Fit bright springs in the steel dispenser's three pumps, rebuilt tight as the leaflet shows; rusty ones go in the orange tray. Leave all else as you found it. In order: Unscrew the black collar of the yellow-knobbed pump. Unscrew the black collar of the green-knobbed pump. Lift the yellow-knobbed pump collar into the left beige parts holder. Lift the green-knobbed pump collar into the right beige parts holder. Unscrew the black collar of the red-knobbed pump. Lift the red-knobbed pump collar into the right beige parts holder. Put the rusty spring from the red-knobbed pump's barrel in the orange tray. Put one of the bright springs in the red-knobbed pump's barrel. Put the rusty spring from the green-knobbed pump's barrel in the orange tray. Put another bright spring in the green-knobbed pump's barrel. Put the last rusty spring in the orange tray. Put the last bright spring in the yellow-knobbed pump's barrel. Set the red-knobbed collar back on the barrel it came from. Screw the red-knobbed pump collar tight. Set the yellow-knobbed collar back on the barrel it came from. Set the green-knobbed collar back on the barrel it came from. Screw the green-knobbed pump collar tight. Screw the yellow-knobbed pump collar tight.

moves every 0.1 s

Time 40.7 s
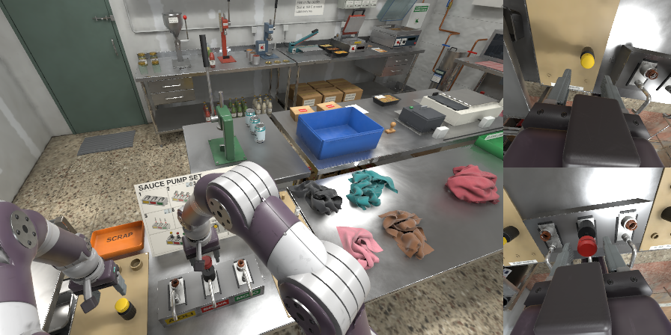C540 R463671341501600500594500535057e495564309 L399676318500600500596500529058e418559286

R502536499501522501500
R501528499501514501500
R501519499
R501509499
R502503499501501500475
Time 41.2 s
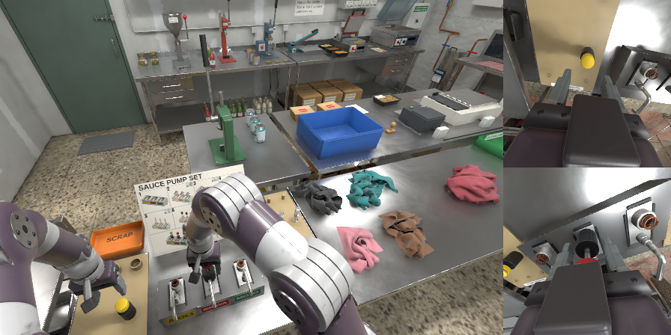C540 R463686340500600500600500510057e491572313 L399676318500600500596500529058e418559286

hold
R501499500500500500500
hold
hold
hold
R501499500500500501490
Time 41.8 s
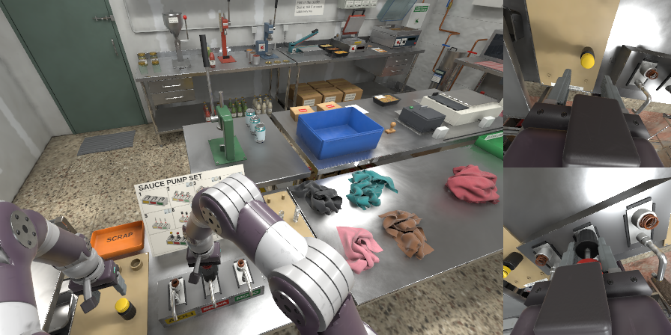C540 R463686341501600500600499509040e491572313 L399676318500600500596500529058e418559286

R501499500500486501500
R501499499500463500500
R502499500500445500500
R502499500500438500500
R502499499499437500500
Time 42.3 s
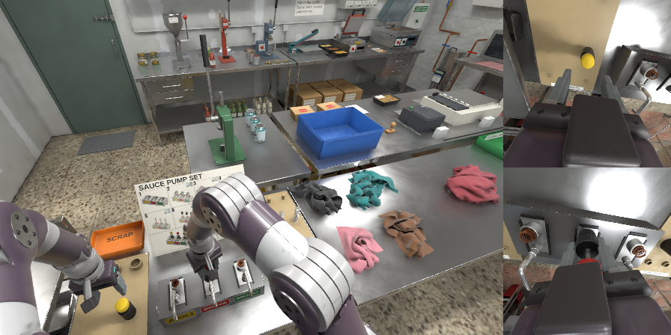C540 R463686341500600500572500569040e491572313 L399676318500600500596500529058e418559286

R502499499499438500500
R502499499499439500500
R502499499500439500500
R502499499500438500500
R502499499499438500500
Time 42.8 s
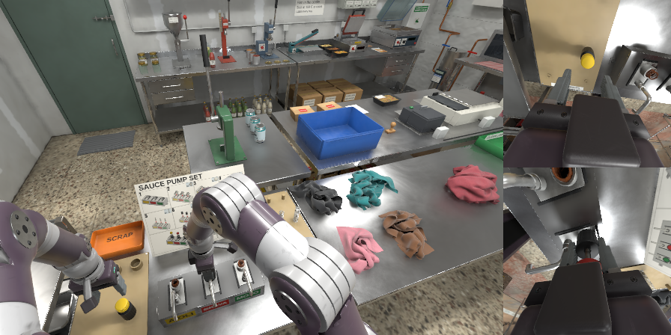C540 R463686341500600500468500595040e492572313 L399676318500600500596500529058e418559286

R502499499499438500500
R502499499500438500500
R502499499500438500500
R502499499500438499500
R502499499500439499500
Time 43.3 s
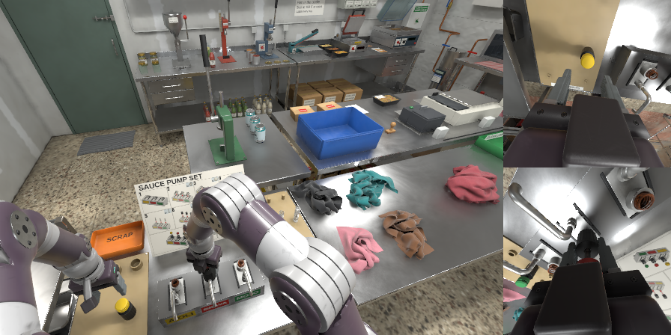C540 R463686341500600500401500512040e491572313 L399676318500600500596500529058e418559286

R502499499499439500500
R502499500499452500500
R502499500500475500500
hold
hold
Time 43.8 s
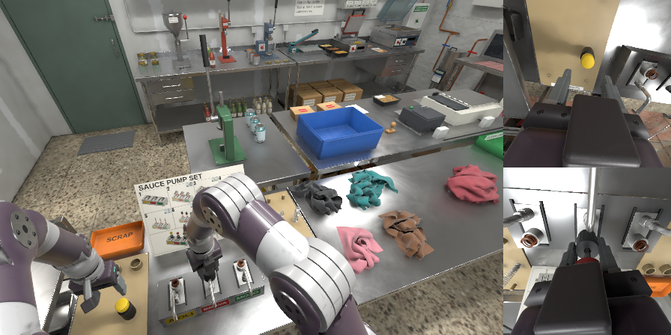C540 R463686340500600500414499448040e492572313 L399676318500600500596500529058e418559286

hold
R501499500500500499510
R501499500500500499507
hold
hold
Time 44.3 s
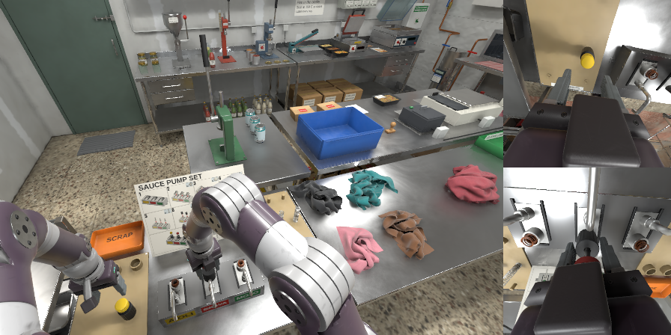C540 R463686341500600499415500448047e491572313 L399676318500600500596500529058e418559286

R502498499501514500500
R502497499501537500500
R501496499501554500500
R501495499500560500500
R501495499500561500500
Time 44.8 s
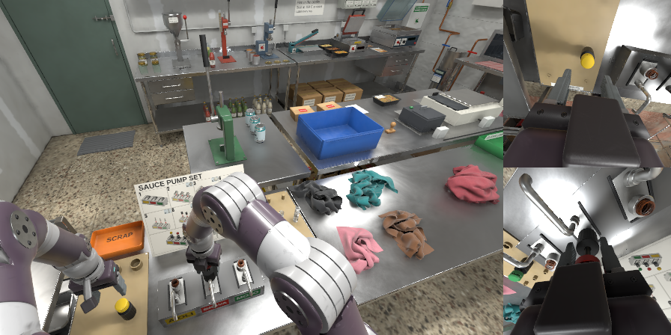C540 R463684340500600500403500524047e492571312 L399676318500600500596500529058e418559286

R501497500501561500500
R501499500501561499500
R501499499500561499500
R501499499500561500500
R501499500501561500500
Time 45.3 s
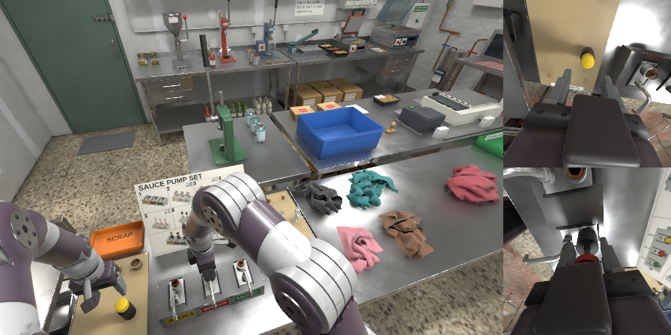C540 R463684341500600500478500598047e492571312 L399676318500600500596500529058e418559286

R501500499500561500500
R501499499500561500500
R501499499500561500500
R501499500501561500500
R501499499501561500500
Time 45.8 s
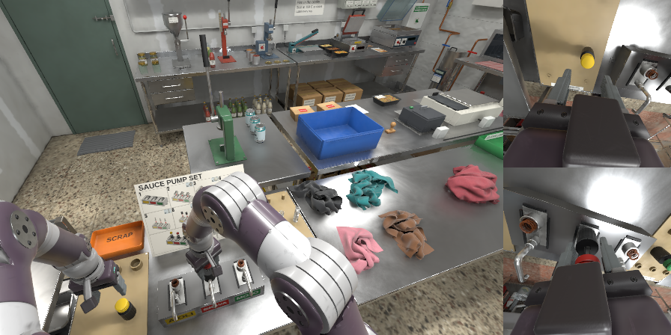C540 R463684341500600500578500563047e492571312 L399676318500600500596500529058e418559286

R501499499500561500500
R501499499500561500500
R501499500500561500500
R501499499500561500500
R501500499500561500500
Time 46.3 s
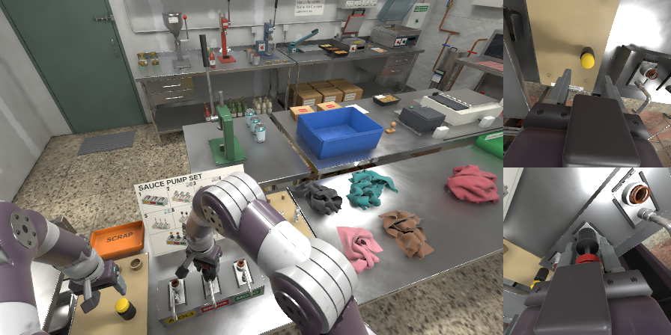C540 R463684340500600500591500458047e492571312 L399676318500600500596500529058e418559286

R501500499501561500500
R501499500501561499500
R501499499500561500500
R501501499501561500500
R501503499501561500500
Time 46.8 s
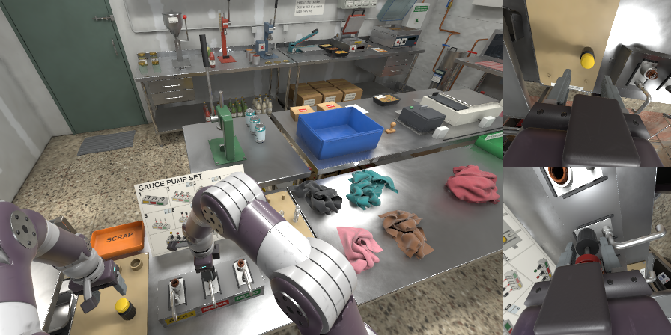C540 R463685340500600500503500400047e492571312 L399676318500600500596500529058e418559286

R501504499501561500500
R502503500500548500486
R501501500500524500500
hold
hold
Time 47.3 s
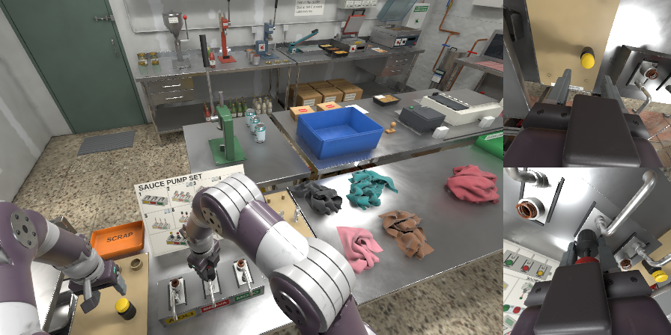C540 R463686341500600500450500413041e491572313 L399676318500600500596500529058e418559286

R502499499500486500500
R502499499500463500490
R501499499500446500500
R501499499500440500500
R501499499499439501500
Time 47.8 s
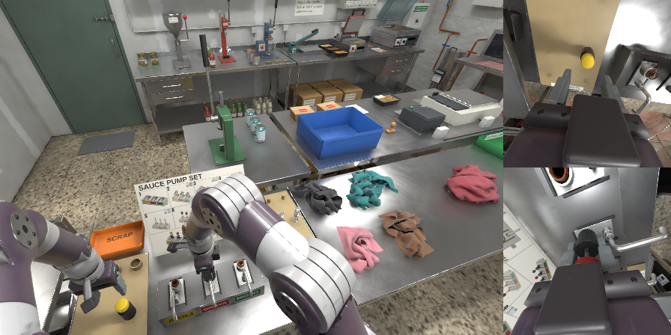C540 R463686341500600500526500404040e491572312 L399676318500600500596500529058e418559286

R502499499499439500500
R502499499499439500500
R502499499499439500500
R502499499499439500500
R502499499499439500500
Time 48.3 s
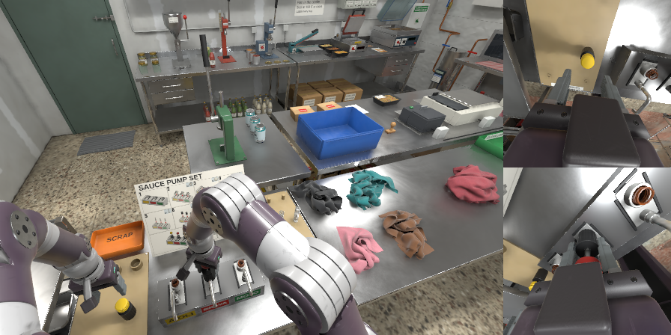C540 R463686341500600501598500481040e492572312 L399676318500600500596500529058e418559286

R502499499499439500500
R502499499499439500500
R502499499499439500500
R502499499500439499500
R502499499500439500500
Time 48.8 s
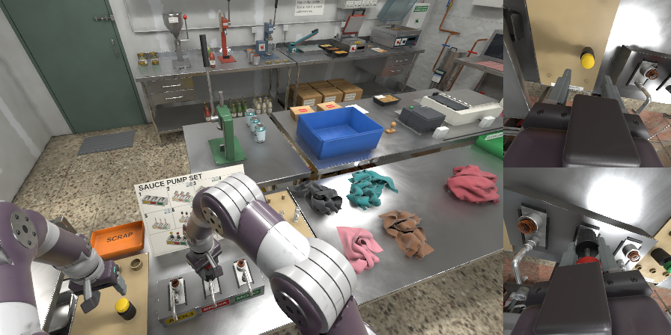C540 R463685341500600500561500579040e492572312 L399676318500600500596500529058e418559286

R501499499499439500500
R501499499499439500500e497499503 Le500501500
R501500499500439500500
R502500499500439500500
R502499499499439500500
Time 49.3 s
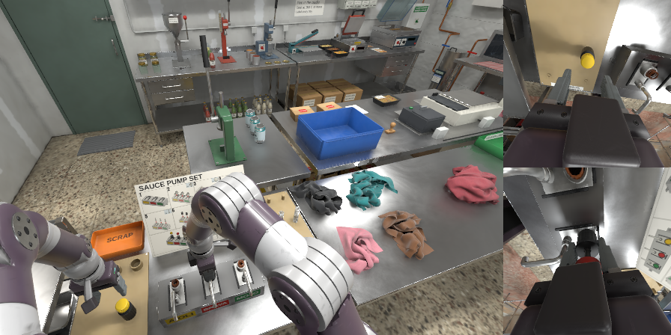C540 R463686341500600501456499590040e491572313 L399676318500600500596500529058e418560286

R502499500499439500500
R502499500499439500500
R502500500499439500500
R502500499500439500500
R502500499500439500500
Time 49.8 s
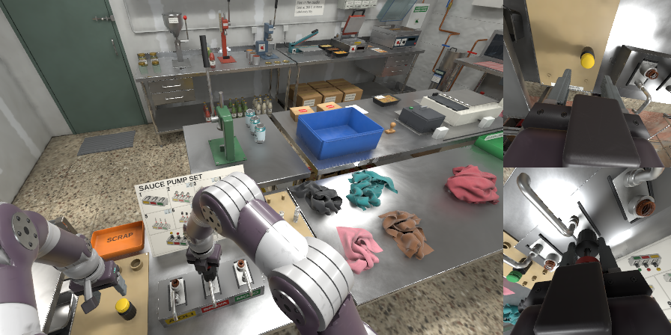C540 R463686341499600500400499501040e491572313 L399676318500600500596500529058e418560286

R502500500500439500500
R501499500500452499500
R501500500500475499500
hold
hold
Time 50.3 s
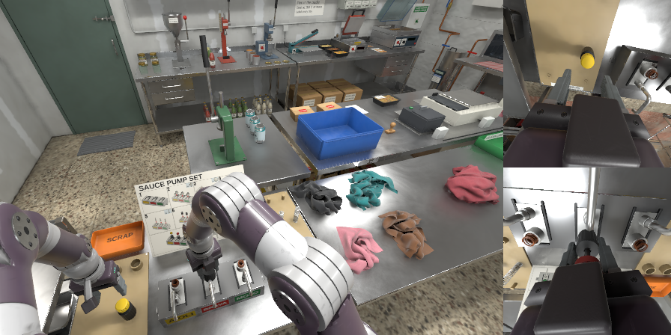C540 R463686341500600500415500448040e491572313 L399676318500600500596500529058e418560286

hold
R501500500500500500510
R501500500500500500507
hold
hold
R501497499500514500500
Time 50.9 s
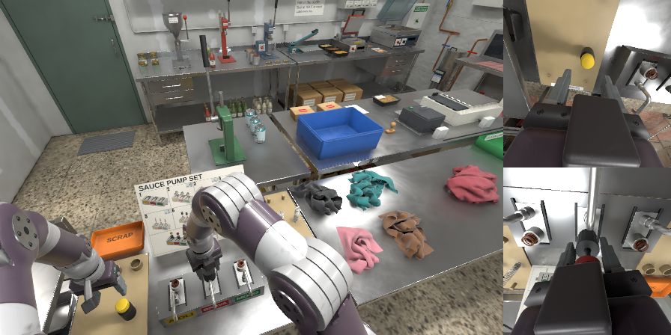C540 R463686341500600500415500448047e491572313 L399676318500600500596500529058e418560286

R501496499501538500500
R501495499501555500500
R501495499500560500500
R501496500500561500500
R502498500500561499500
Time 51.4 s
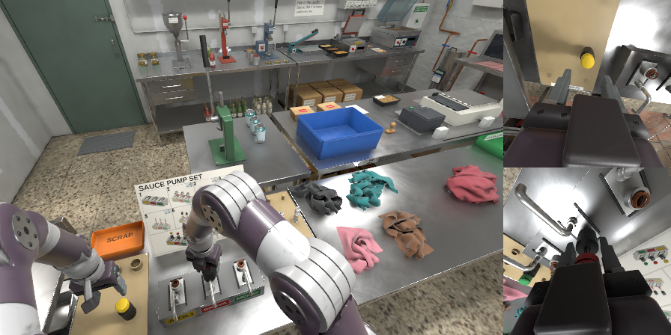C540 R463684341500600500406500535047e492571313 L399676318500600500596500529058e418560286

R502499499500561499500
R501499499500561499500
R501499499501561500500
R501500499501561500500
R501500499500561500500
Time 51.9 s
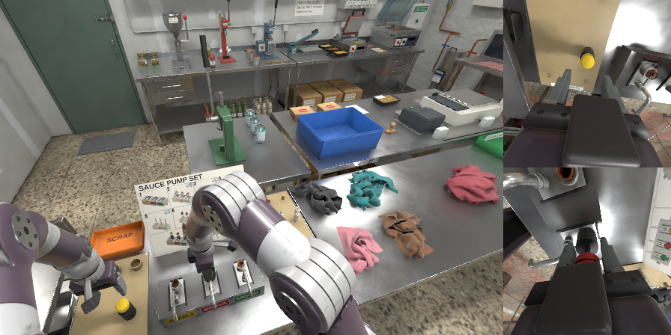C540 R463684341500600500490500599047e492570312 L399676318500600500596500529058e418560286

R501499499500561500500
R501499499500561500500
R501499499500561499500
R501499500500561499500
R501499500501560500500
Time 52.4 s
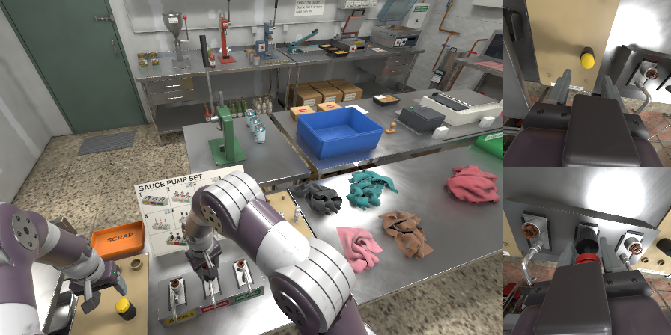C540 R463684341501600500584500554047e491571312 L399676318500600500596500529058e418560286

R501499499501561500500
R501499499501561500500
R501499499500561500500
R501500499500561500500
R502500499501561500500
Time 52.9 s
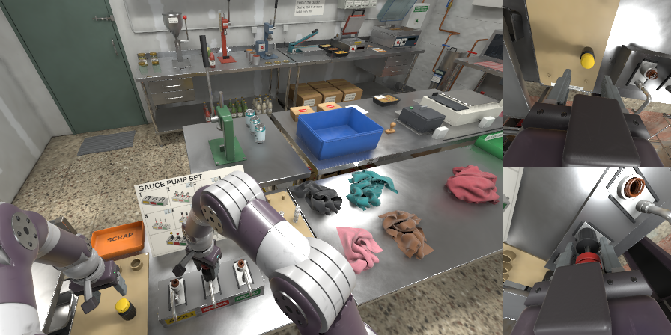C540 R463684341500600500585499448047e492571312 L399676318500600500596500529058e418560286

R501499500501560500500
R501499499501561500500
R501502499500561500500
R501503499500561500500
R501503500501561500500
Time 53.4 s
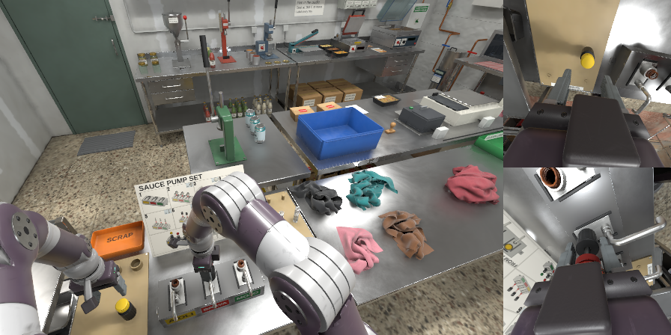C540 R463685341500600499492499400047e491571313 L399676318500600500596500529058e418560286

R501502500501547500485
R501501499500524500500
hold
hold
R502500499500486500500
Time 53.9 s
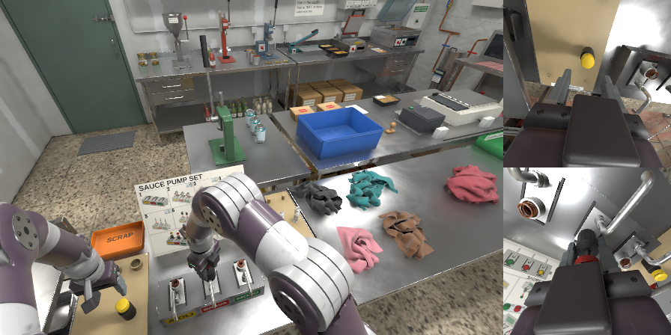C540 R463686341500600500450500413041e491572313 L399676318500600500596500529058e418560286

R502500499500463500500
R501500499500445500500
R501500499499439500500
R501500499499438501500
R502500499499439501500
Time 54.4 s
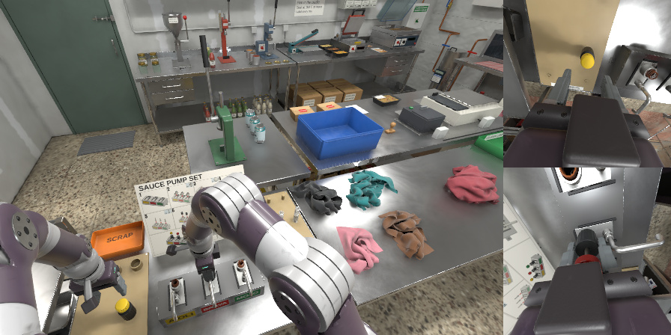C540 R463685341500600501537500407041e491572313 L399676318500600500596500529058e418560286

R502500499499439500500
R502500499499439500500
R502500499499439500500
R502500499499439500500
R501500499499439500500
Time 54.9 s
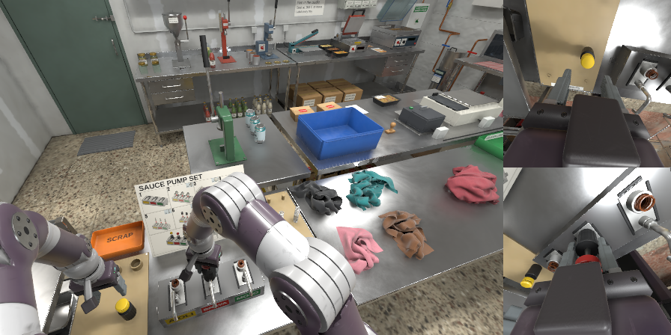C540 R463685341500600500600500492041e492571313 L399676318500600500596500529058e418560286

R501500499499439500500
R501500499500439500500
R501500499500439500500
R501500499499439500500
R502500499499439500500
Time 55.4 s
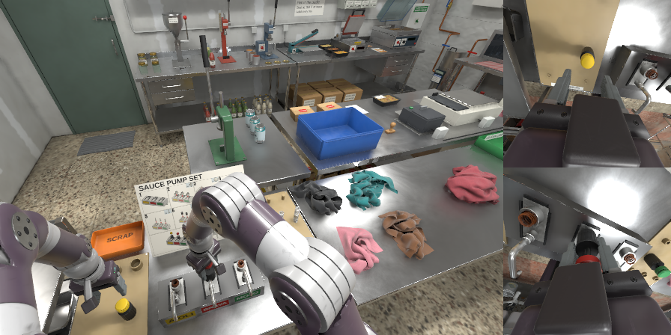C540 R463685341500600500561500579041e491572313 L399676318500600500596500529058e418560286

R502500499499439500500
R501500499499438500500
R501500499499439500500
R502500499499439500500
R502500499499439500500
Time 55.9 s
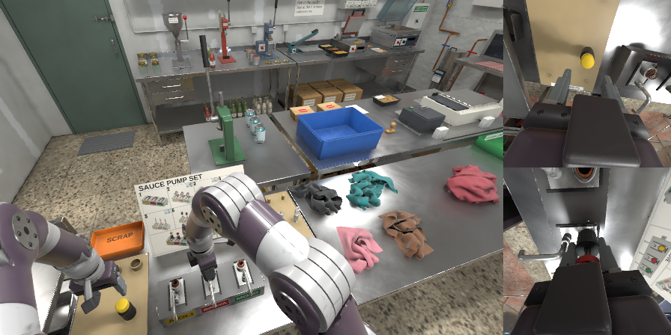C540 R463685341500600500447500585041e491571313 L399676318500600500596500529058e418560286

R502500499499439500500
R502500499499439500500
R502500499500439500500
R502500499500439500500
R502500499499439500500
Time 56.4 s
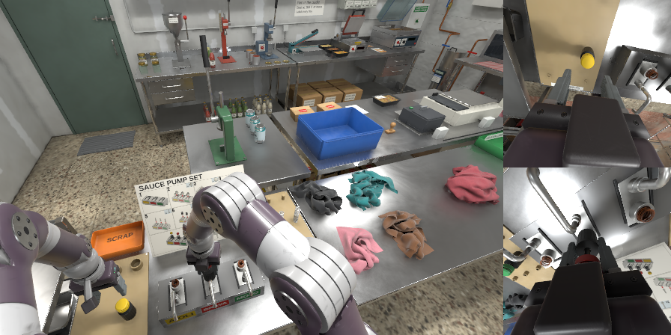C540 R463685341500600501401500490041e492571313 L399676318500600500596500529058e418560286

R502500499499452499500
R502500499500475499500
R502500499500493500500
hold
hold
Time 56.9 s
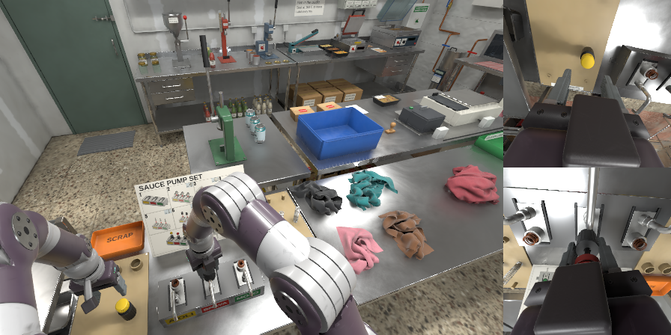C540 R463685341500600500414500448041e492571313 L399676318500600500596500529058e418560286

hold
R502500499500500500510
R501500499500500500507
hold
R501499500
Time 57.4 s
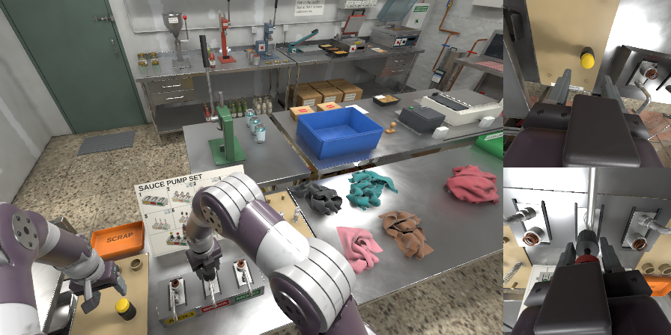C540 R463685340500600500415500448048e491571313 L399676318500600500596500529058e418560286

R501498500500514500500
R501497500500537500500
R501495499501554499500
R501495499501560499500
R501496499501561500500
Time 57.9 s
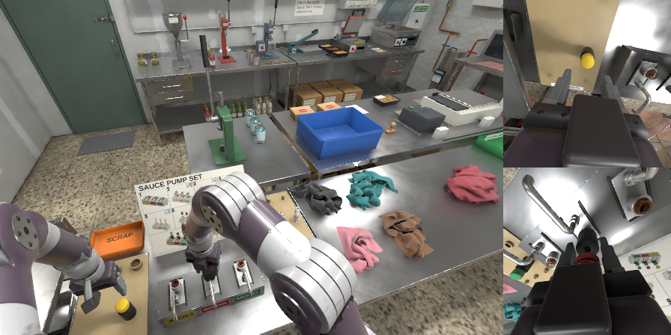C540 R463684341500600500403500524048e492571312 L399676318500600500596500529058e418560286

R501498500500561500500
R501499500500561500500
R501499499500561500500
R501499499501561500500
R501499499500561499500
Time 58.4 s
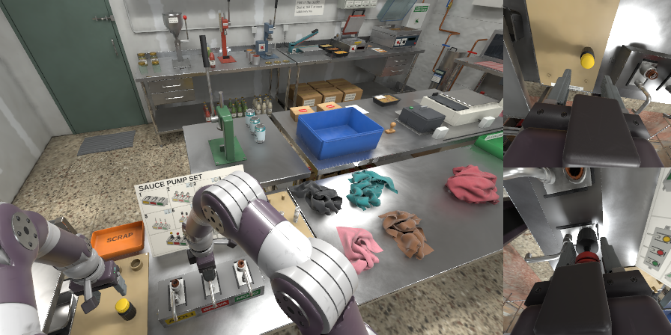C540 R463683341500600500478500598048e492570312 L399676318500600500596500529058e418560286

R501499499500561499500
R501499499500561500500
R501499500501561500500
R501499500501561500500
R501499499500561500500
